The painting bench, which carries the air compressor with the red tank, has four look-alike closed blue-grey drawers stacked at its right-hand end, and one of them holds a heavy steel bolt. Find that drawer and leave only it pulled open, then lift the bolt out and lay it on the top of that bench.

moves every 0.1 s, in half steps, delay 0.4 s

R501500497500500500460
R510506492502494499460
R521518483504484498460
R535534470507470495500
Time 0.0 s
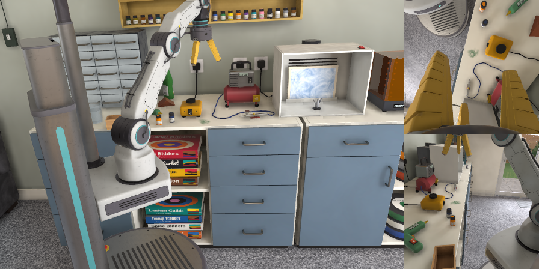C524 R499568599500600500452500588101e467541551

R546548459510460492460
R554556449508454488460
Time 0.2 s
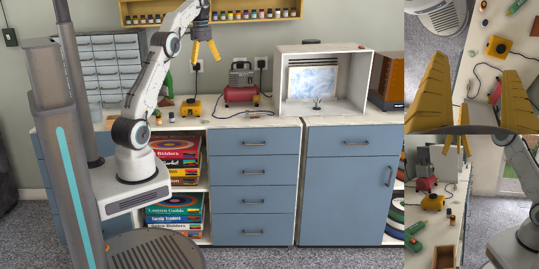C524 R499568599500600500452500588101e467541551

R561562444507448486460
R565566442506444482467
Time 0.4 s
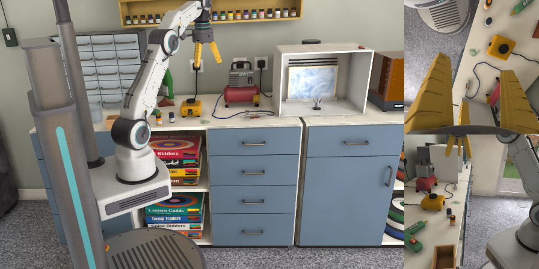C524 R502571597501600501445500583092e467539548

R567566442503444481500
R568566441500444480500
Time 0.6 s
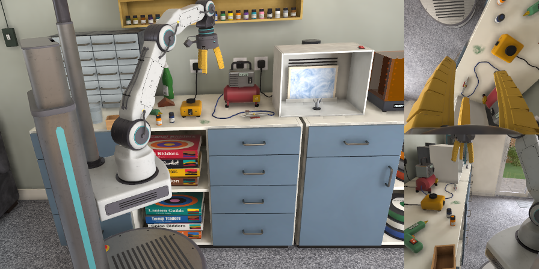C524 R507577592504600505432499573077e465534541

R570568440498444479500
R569568438496444476500
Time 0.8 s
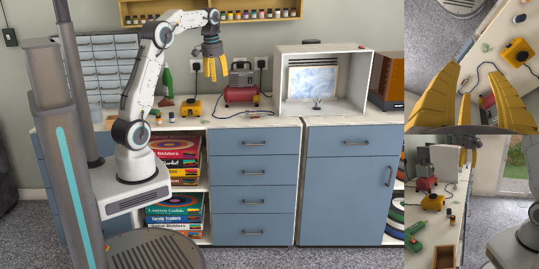C524 R514584586508599509419502558060e463531534

R569568438494444474500
R568566439491446473500
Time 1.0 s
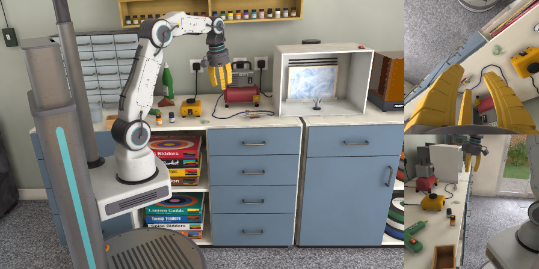C524 R520591580513598512409507540042e463529530

R568568441487448475500
R568574445487450475500
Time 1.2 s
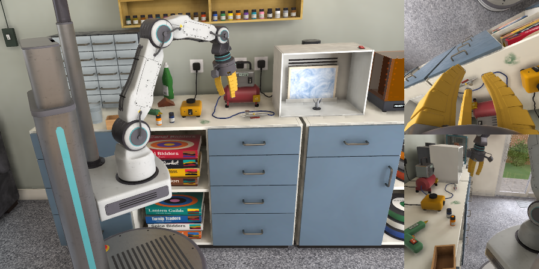C524 R528599574518597514403515520041e464528527

R563584458487454475500
R553592478490462476500
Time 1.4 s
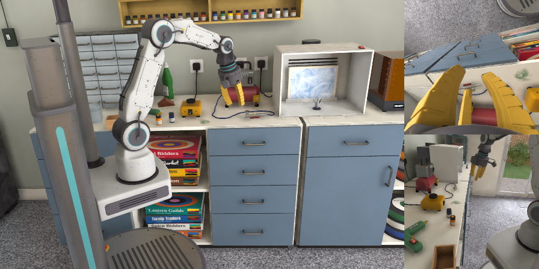C524 R534606568524596516403525500041e466528525

R539596501495472478500
R527590517499484483500
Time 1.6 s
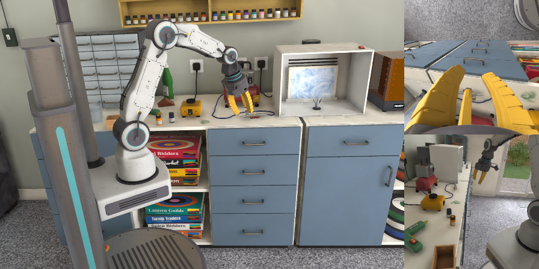C524 R541613563530594516408533480041e468529523

R513568525502492490500
R507542521
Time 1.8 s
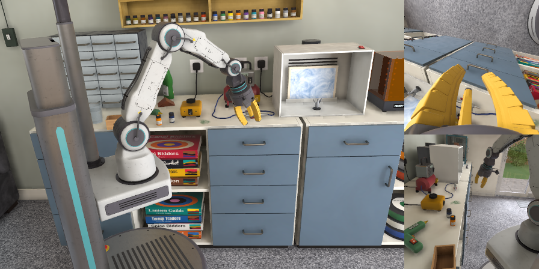C524 R546620560534592517413538468041e473531523

R502518510503500497500
hold
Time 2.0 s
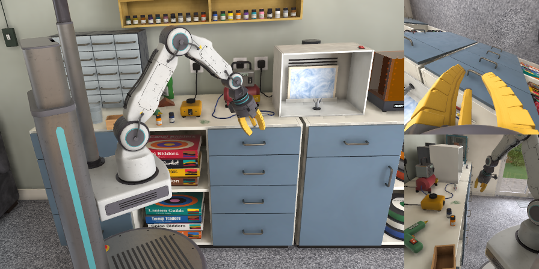C524 R551633560541589519422545456041e479535525

R498500501500500500500
hold
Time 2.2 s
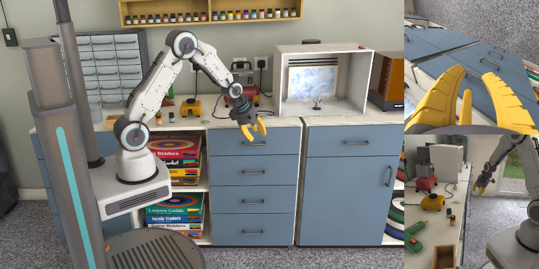C524 R552639563543588521424548455041e483538528

hold
R504518509500500500503
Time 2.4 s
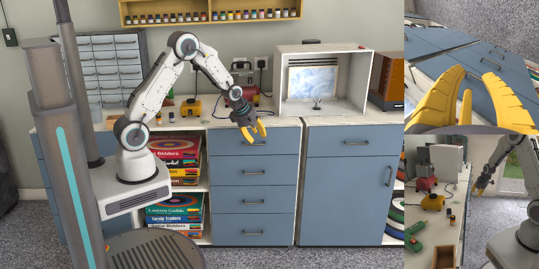C524 R552641563544587522425549456041e484540529

R506536519502500499506
R507552521
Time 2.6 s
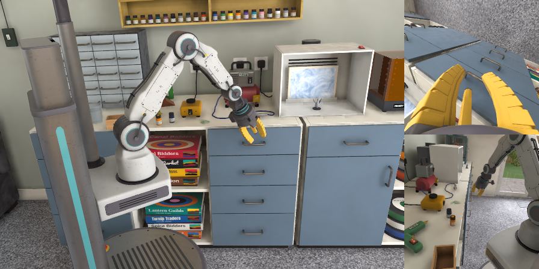C524 R552641564543587522425549455041e484540529

R506558519502500499500
R504556514
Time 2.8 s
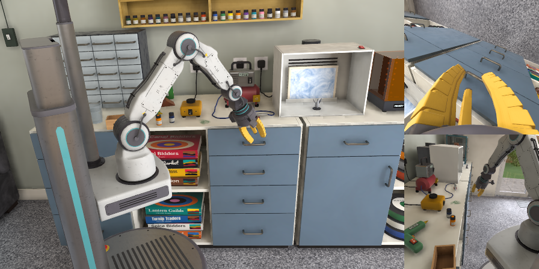C524 R552641564543587522425549455041e484540529

R500548506
R499538498500500500500
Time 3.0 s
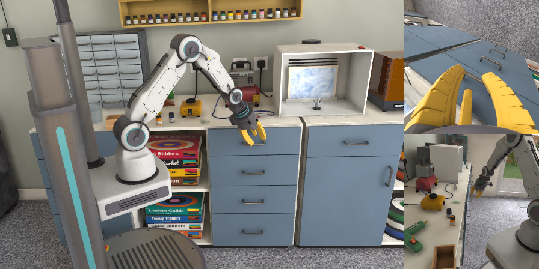C524 R553646566543587523425549456041e487542531

R498532490499500503507
R498518475497502503500
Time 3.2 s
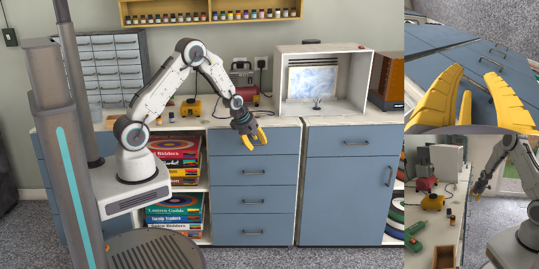C524 R553651568543587523425549456048e490546534

R497510456494502507504
R492508425489504511500
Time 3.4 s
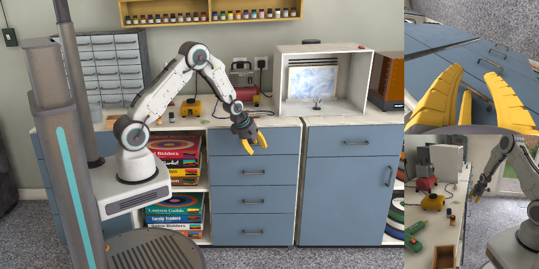C524 R554657569543587523425549456048e493549536

R490506398486506514493
R487504382485506517500
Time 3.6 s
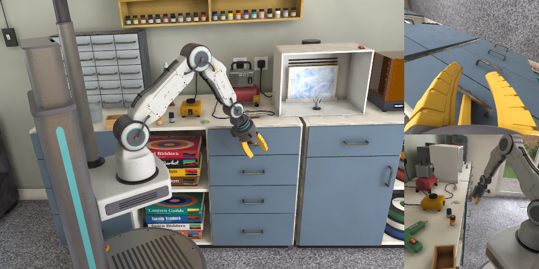C524 R554659568543587523425549456056e494551536

R489500381484504520500
R487500377485504521500
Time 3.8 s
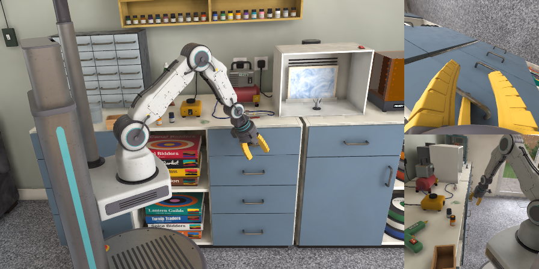C524 R553659564542588521424547455065e494551535

R489500376487504521500
R488500375489504520500
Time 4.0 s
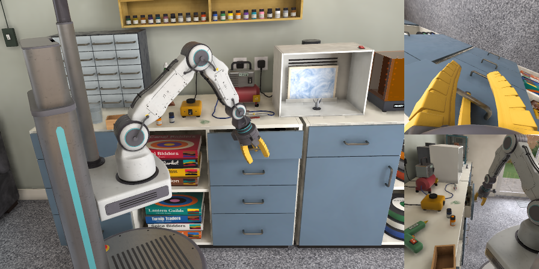C524 R552660553538591515420540455061e495549531

R489500376490502522500
R489500381492502523500
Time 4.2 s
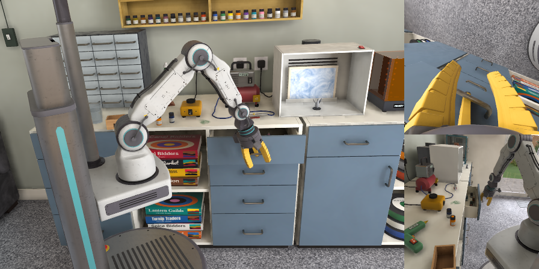C524 R551659541531594510417532454061e495548525

R489500387496502521500
R490500398497502519500
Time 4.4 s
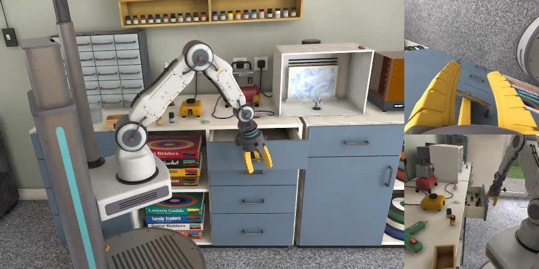C524 R550659532526596506415526454061e496547519

R491500412500502515500
R493500431500502511500
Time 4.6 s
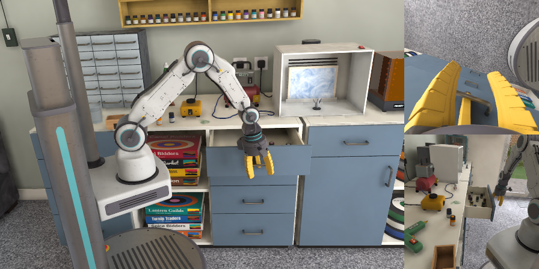C524 R549659520519598502413518454061e497547513

R495496446501500508500
R496478465500500506500
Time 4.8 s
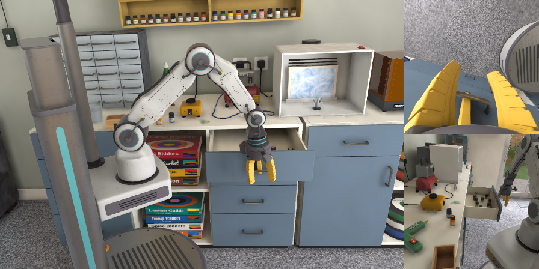C524 R548659506509600500411508454061e498548507

R496454480501500502539
R500420489500500500500
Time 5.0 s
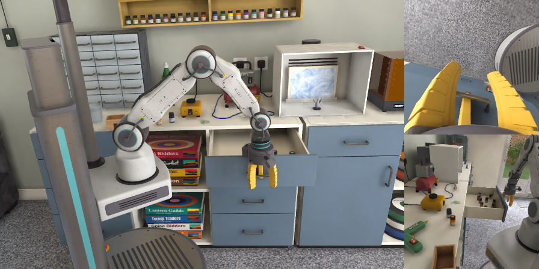C524 R548659498504600500411504455061e500549502

R501396493
R501392508499500498500
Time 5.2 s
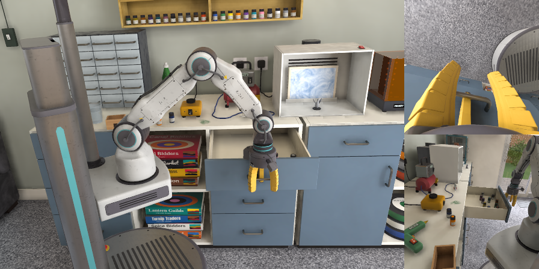C524 R547658493501600500411501455062e500550499

R502396525500500496500
R503412553499500492500
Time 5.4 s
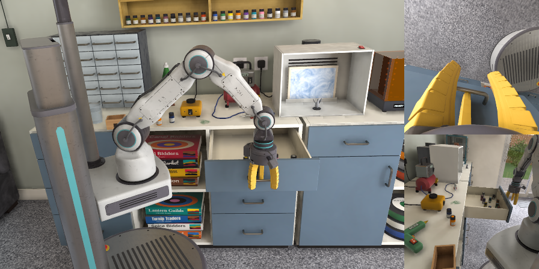C524 R547652492501600500411500455061e498548498

R507430578500500489500
R507442595501498487500
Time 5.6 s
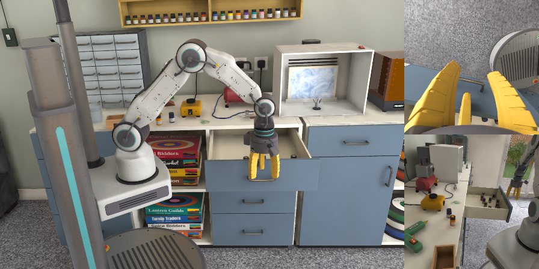C524 R547640491501600500411501455064e493543498

R509448598503500486500
R507450599505500485500
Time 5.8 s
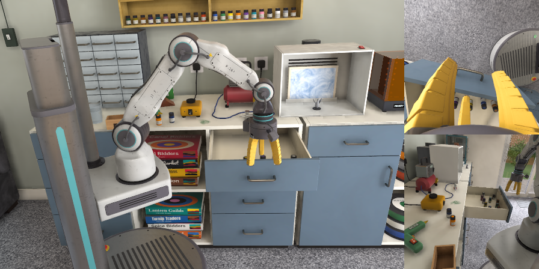C524 R547629495503600500411503455080e488538500

R507454595505500487500
R507462578504498490500
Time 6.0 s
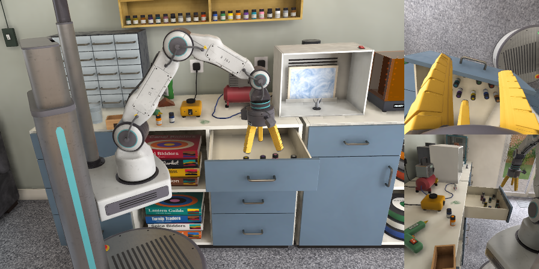C524 R548623504508600500411507455096e483535504

R505474554504498494500
R502488530503500497500
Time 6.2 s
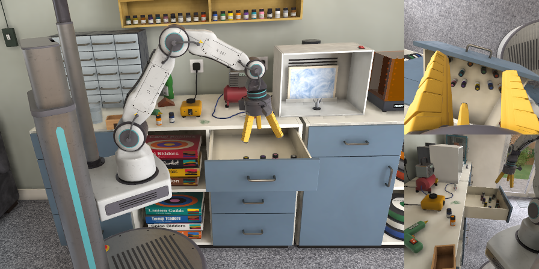C524 R549617514513599501412512455101e480533508

hold
hold
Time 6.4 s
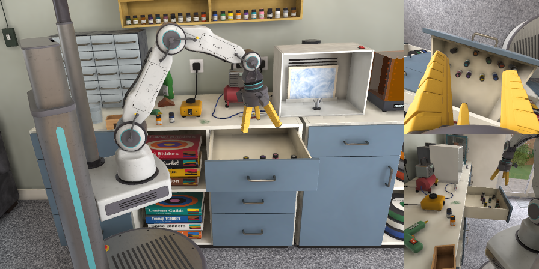C524 R549613522517598502412516455101e477531511

hold
R499508481499500503460
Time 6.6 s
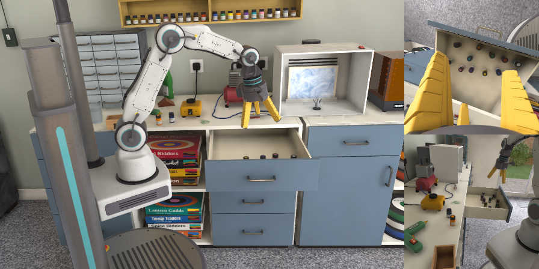C524 R550610528520598504413519454101e476531513

R497518458498500505500
R497532430495500509500
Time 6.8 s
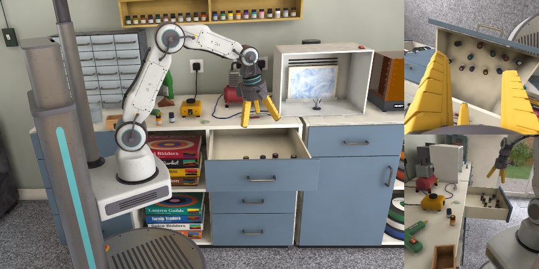C524 R550610529520598504413520455101e475531513

R494542409494500511500
R493546396495500513500
